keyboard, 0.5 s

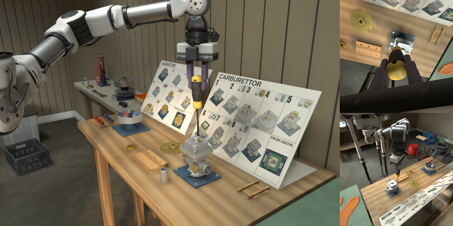R 77 179 801, 1 100 1, 87 0 -49, 31. Base. Camera 462, -1 32 95, 100 3 0

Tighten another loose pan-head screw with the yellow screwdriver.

> f6 s1 q39 l1 x9
